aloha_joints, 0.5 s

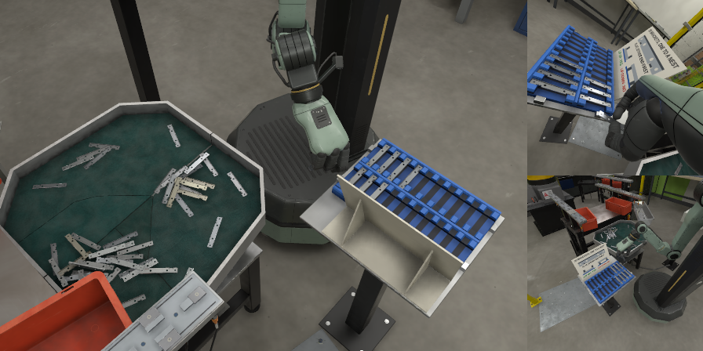R joints -62 -3 135 17 -96 -20, 203 393 125, 0 3 -100, 2 100 3, 0, tips 23 42 129, 25 68 131, 8 54 76, -14 52 68. Torso joints 452. Base. Camera 620 923 1010, -26 -52 -81, -89 45 -1
[-1.080, -0.052, 2.351, 0.292, -1.670, -0.352, 0.00, 0.023, 0.042, 0.129, 0.025, 0.068, 0.131, 0.008, 0.054, 0.076, -0.014, 0.052, 0.068, 0.452, 0.000, 0.000, 0.000]

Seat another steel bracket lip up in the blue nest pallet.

[-1.277, 0.127, 2.145, 0.367, -1.677, -0.423, 0.00, 0.023, 0.048, 0.126, 0.026, 0.063, 0.128, 0.008, 0.054, 0.076, -0.014, 0.052, 0.068, 0.452, 0.000, 0.000, 0.000]
